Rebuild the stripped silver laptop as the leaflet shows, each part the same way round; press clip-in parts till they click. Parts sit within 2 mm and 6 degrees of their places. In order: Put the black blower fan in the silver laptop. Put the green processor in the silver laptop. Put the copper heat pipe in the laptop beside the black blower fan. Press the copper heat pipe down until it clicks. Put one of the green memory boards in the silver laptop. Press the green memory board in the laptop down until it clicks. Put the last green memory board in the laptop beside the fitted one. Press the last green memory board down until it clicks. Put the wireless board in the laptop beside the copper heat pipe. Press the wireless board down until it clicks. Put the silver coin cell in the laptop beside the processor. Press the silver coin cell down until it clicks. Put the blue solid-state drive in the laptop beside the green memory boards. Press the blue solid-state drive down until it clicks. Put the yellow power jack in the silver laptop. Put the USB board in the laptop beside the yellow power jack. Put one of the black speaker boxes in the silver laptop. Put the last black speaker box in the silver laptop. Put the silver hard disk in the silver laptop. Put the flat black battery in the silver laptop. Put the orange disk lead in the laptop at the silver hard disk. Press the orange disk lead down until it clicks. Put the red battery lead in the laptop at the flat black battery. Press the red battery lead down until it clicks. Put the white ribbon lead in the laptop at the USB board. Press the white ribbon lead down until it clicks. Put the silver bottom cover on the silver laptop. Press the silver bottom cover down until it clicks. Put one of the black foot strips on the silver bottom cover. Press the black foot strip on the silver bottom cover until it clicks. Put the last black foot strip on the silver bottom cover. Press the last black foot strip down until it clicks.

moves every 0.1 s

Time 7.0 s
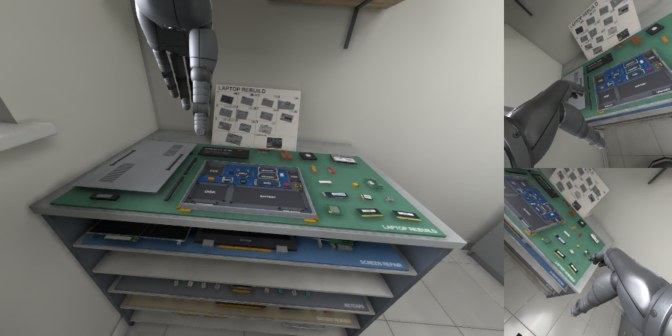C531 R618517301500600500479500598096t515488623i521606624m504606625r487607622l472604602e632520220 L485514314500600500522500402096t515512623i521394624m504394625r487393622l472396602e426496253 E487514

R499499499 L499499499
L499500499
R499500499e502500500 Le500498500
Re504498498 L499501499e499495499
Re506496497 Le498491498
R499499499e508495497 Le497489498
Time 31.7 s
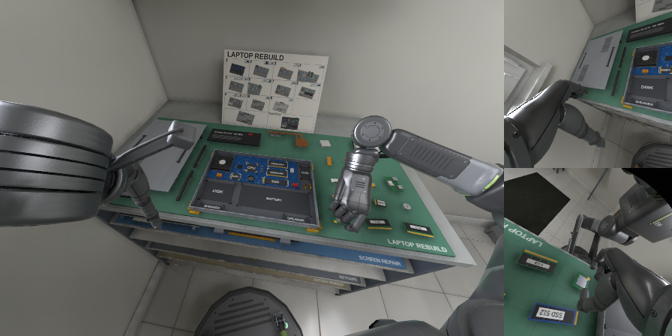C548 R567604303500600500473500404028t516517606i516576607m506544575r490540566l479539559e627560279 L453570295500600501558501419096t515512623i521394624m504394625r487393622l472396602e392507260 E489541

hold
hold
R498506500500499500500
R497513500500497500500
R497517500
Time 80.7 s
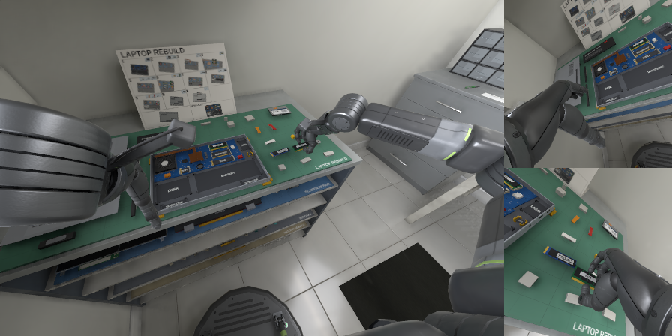C548 R548601369500600500469500595014t517526607i518566608m506545564r490542558l478541552e616548295 L453570294500600500558501419096t515512623i521394624m504394625r487393622l472396602e392507260 E489541

R439497496500499500500e467495530
R440499495500499500500
R440497496
R440498496501499501500
R440498496e454497525
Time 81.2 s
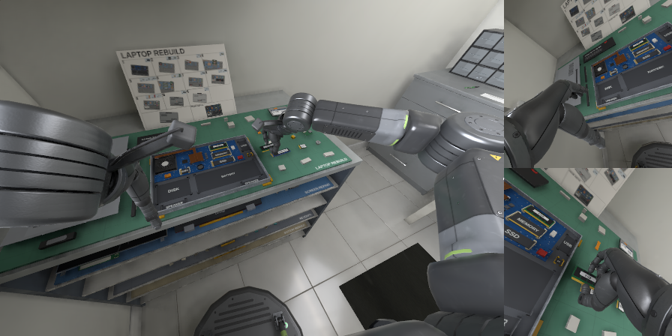C548 R518601367500600500468500595014t517526607i518566608m506545564r490542558l478541552e598547310 L453570295500600500558501419096t515512623i521394624m504394625r487393622l472396602e392507260 E489541

R441498496500499500500
R439497496500499500500
R440498496500499500500
R443501496e449499512
R448505497500499500500
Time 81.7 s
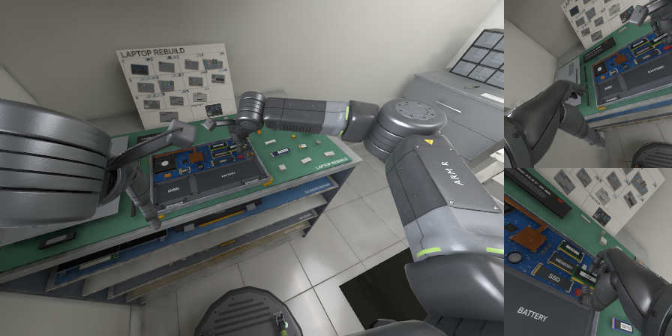C548 R492600366500600500467500594014t517526607i518566608m506545564r490542558l478541552e573546319 L454570294500600500558501419096t515512623i521394624m504394625r487393622l472396602e392507260 E489541

R460510497
R477515498
R492513499
hold
hold
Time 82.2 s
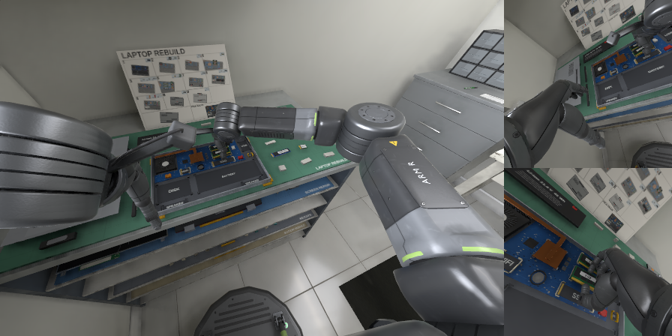C548 R477607366500600499466501594014t517526607i518566608m506545564r490542558l478541552e562549320 L454570294500600500558501419096t515512623i521394624m504394625r487393622l472396602e393507260 E489541

hold
hold
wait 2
R502499500
hold
hold
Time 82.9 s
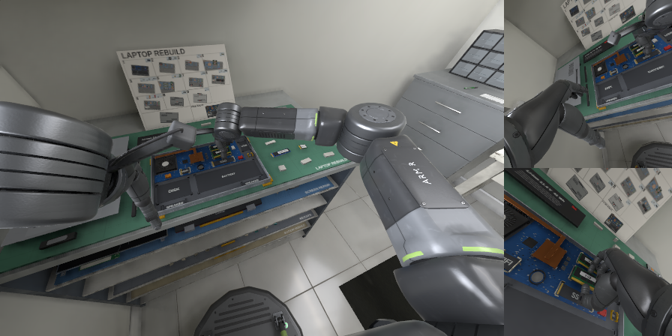C548 R478607366500600500466500594014t517526607i518566608m506545564r490542558l478541552e563549320 L454570294500600500558501419096t515512623i521394624m504394625r487393622l472396602e393507260 E489541

R501499499
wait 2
R501500499501500500500
R501501499501501500500
R501502499
R500502499
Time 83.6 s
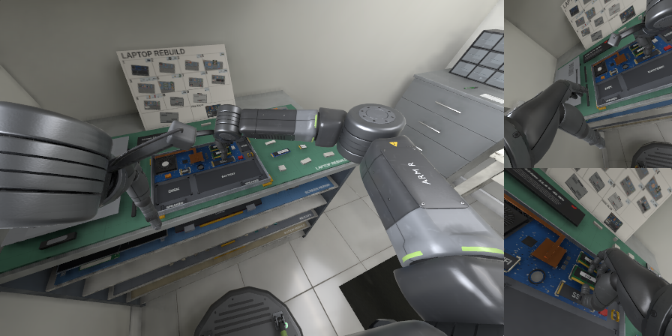C548 R478607366500600500467500594014t517526607i518566608m506545564r490542558l478541552e563550320 L454570294500600500558501419096t515512623i521394624m504394625r487393622l472396602e393507260 E489541

R500502499
R500502499
hold
hold
hold
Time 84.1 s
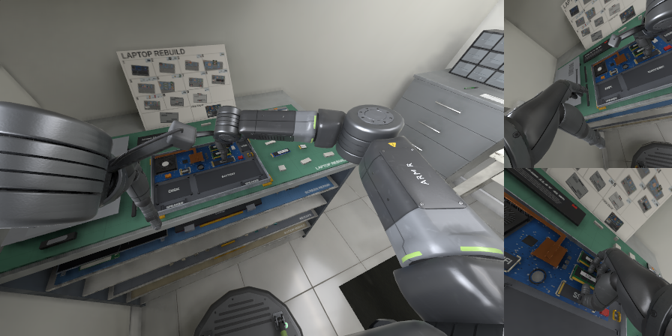C548 R478608366500600500467500594014t517526606i518566608m506545564r490542558l478541552e562550321 L454570295500600501558501419096t515512623i521394624m504394625r487393622l472396602e392507260 E489541

Rt500502499i500498499
R501501499t500500501i500499500
R501500499t500499500i500501500
R501498499t500498500i500502500
R501495500t500497500i500503500
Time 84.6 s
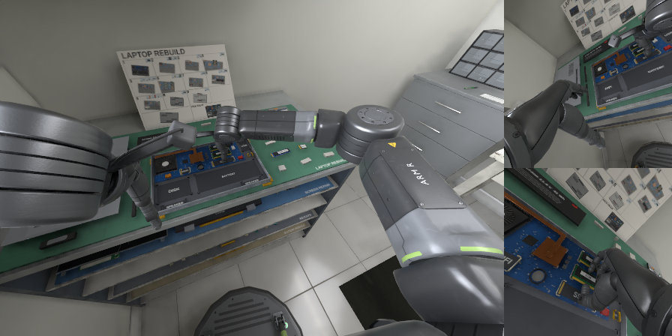C548 R478608366500600500467500594016t517525606i518568608m506545564r490542558l478541552e562550321 L454570295500600500558501419096t515512623i521394624m504394625r487393622l472396602e393507260 E489541

R501492501501500500500t500496500i500503500
R499490505504500501500i499505500m500499504r500500502l500499502
R496491510507500503500i499503500m500500506r500500504l500499504
R495496512508500503500i499502499m500500506r500499503
R496500512508500503500m500500506r500500502l500500503
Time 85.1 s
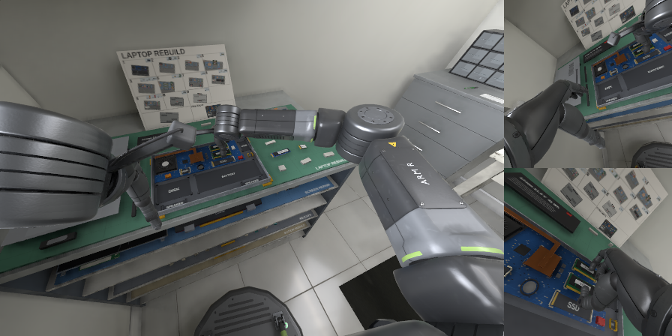C548 R476605370497600509467491594022t517522607i517572608m506544570r490541561l478540556e562550321 L454570295500600501558501419096t515512623i521394624m504394625r487393622l472396602e393507260 E489541

R498504507r500500502
R499505503r500500502l500500502e498502500
R500509500m500500501r500500502e498502500
R501512499r500500502l501500501
R501516499t500500501r500500502
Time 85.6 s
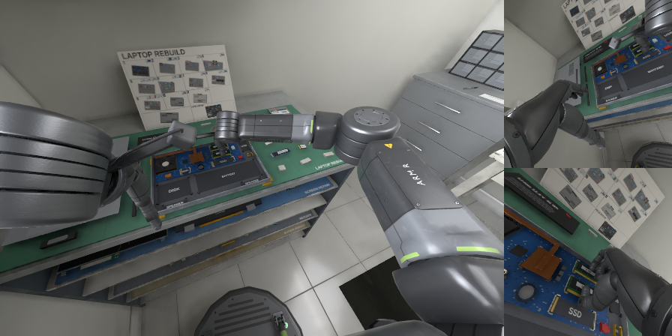C548 R475608372496599512467487593020t516523604i517573607m506544574r490541564l478540558e561551321 L453570295500600501558501419096t515512623i521394624m504394625r487393622l472396602e392507261 E489541

R502519500t500499502l501499501
R502520501t501498503
Rr500499501
R502511502t502496504
R502503502t503495505
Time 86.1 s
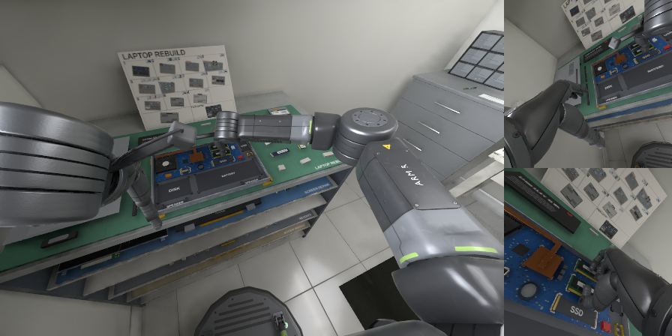C548 R475608373496599511467488594019t515524604i517573607m506544574r490540566l479539559e561552322 L453570295500600501558501419096t515512623i521394624m504394625r487393622l472396602e392507261 E489541

R502495502
R502488501t502495505
R502482499
R501479498t500500499e501488500
R501482498t499502498e500490500
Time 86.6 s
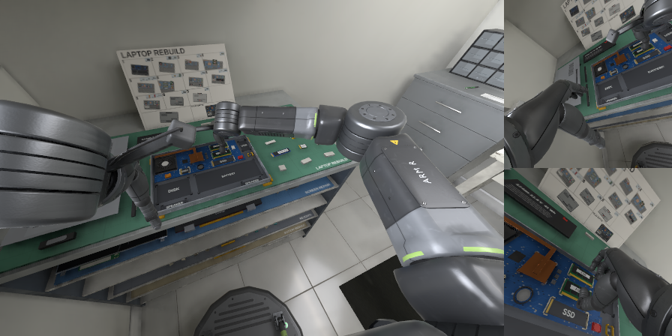C548 R476601372496599512467488594024t518519608i517573607m506544574r490540566l479539559e562548320 L454570294500600501558501419096t515512623i521394624m504394625r487393622l472396602e392507260 E489541

R501488499e499493500
R501493499
Rt500501499
hold
hold
R506495500t500504500i500496500 L507497494
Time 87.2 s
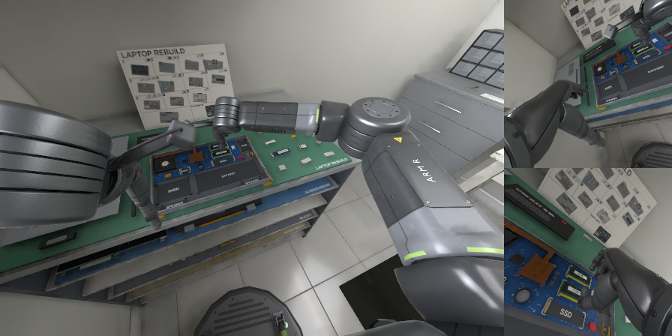C548 R476599372496599512467488594022t517521606i517573607m506544574r490540566l479539559e562546320 L454570294500600500558501419096t515512623i521394624m504394625r487393622l472396602e393507260 E489541

R514492501500501500500t500506498i501494498m500500499r500500499l500500499 L515496489
R529492502499502500500t500501500i500498500m500500501r500500501l501500500 L527497481
R542495503498502500500t500503499i500496499m500499500r500501500 L537500475
R553497505498502500500t501510497i502489496m500500498r500501498l500500498e543496492 L543501471
R557498506497502499500t500500501i500500501m500500501r500500501l500500501 L542502471
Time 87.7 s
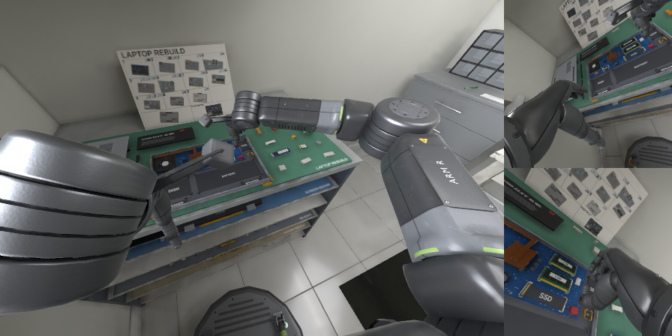C548 R491597373496599510469489595011t517528605i518565606m506543573r490541565l479539559e575545318 L467570285500600501558501419096t515512623i521394624m504394625r487393622l472396602e407498266 E489541

R559499506497503499500m500500501r500500501l500500501 L533501476
R558499505497503499500t500495502 L522501483499499499500
R558500505497503499500e542499482 L511500491
R556499505497502499500e540498480
R558499506498502499500e536499480
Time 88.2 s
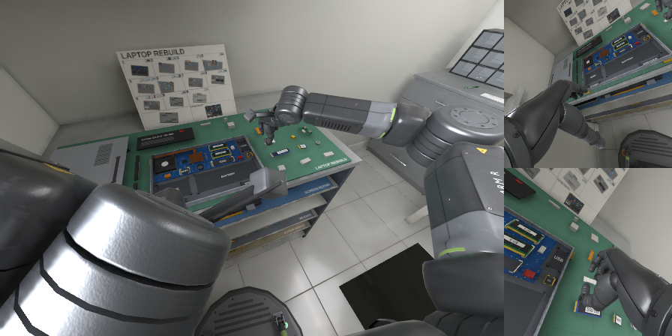C548 R520597376498600505474494596015t517526606i517568608m506543574r490541566l479539560e596545310 L477570278500600500559500419096t515512623i521394624m504394625r487393622l472396602e420493270 E489541

R558500506498502499500
R559499506497503499500
R558500505497503499500
R553505504497503499500
R546510504
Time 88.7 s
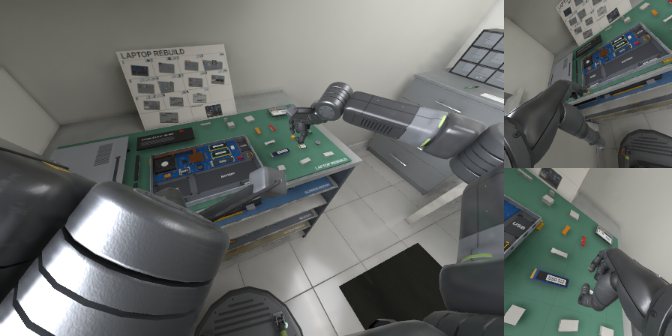C548 R549598379499600501478499598015t517526606i517568608m506543574r490541566l479539560e611547299 L477570278500600500559500419096t515512623i521394624m504394625r487393622l472396602e420493270 E489541

R529515503499501500500e511504490
R515517501
R504511500
R500504499
hold
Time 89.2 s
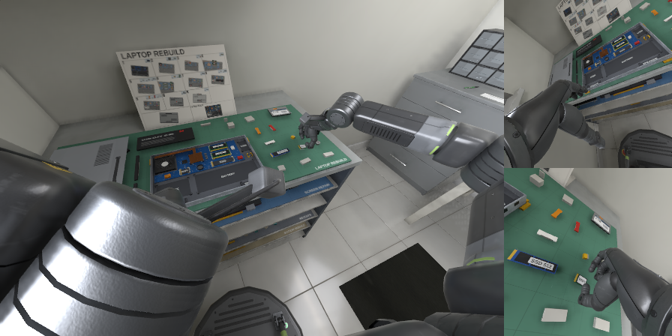C548 R557604380499600500479500598015t517526606i517568608m506543574r490541566l479539560e614549297 L476571278500600500559500419096t515512623i521394624m504394625r487393622l472396602e420493270 E489541

hold
hold
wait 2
R498498499
hold
R498498498
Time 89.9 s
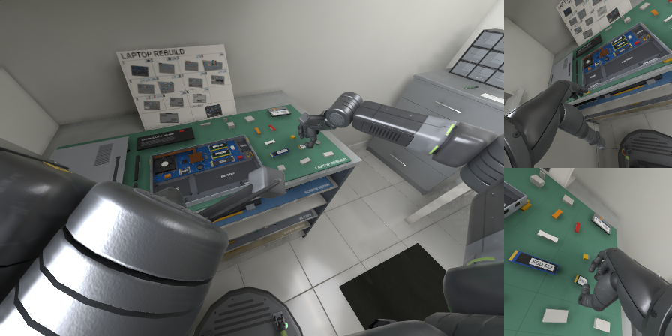C548 R557604380499600500479500598015t517526606i517568608m506543574r490541566l479539560e614549297 L476571278500600500559500419096t515512623i521394624m504394625r487393622l472396602e420493270 E489541

hold
R499499499
hold
R499503499500501499500
R499509498
R499513498
